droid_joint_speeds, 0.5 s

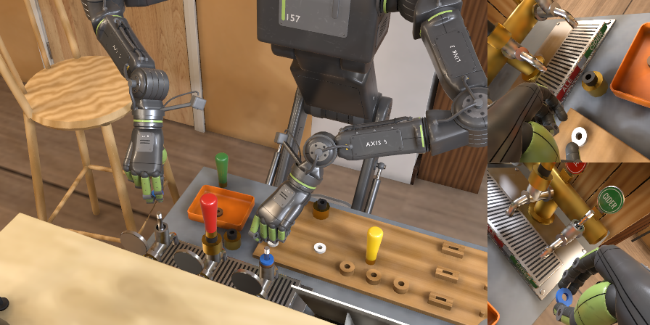R joints 81 50 -97 104 53 -50 48, 528 -179 123, 0 0 -100, 94 34 0, 17, tips 16 30 124, 24 62 125, 6 63 126, -11 43 57, -22 41 52. L joints 67 36 -98 104 34 -51 60, 473 62 36, -1 -1 -100, -88 48 0, 18, tips 17 -24 106, 17 -70 108, 6 -43 74, -10 -40 66, -21 -39 60. Torso joints 425. Base. Camera 1284 384 985, -69 -33 -65, -42 91 -2

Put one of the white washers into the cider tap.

[0.00, 0.00, 0.00, 0.00, 0.00, 0.00, 0.00, 0.97, 0.000, 0.000, 0.000, 0.000, 0.000, 0.000, 0.000, 0.000, 0.000, 0.000, 0.000, 0.000, 0.000, 0.000, 0.000, -0.06, -0.02, 0.00, -0.05, -0.06, 0.04, 0.01, 0.82, 0.000, 0.000, 0.000, 0.000, 0.000, 0.000, 0.000, 0.000, 0.000, 0.000, 0.000, 0.000, 0.000, 0.000, 0.000, 0.000, 0.000, 0.000, 0.000]
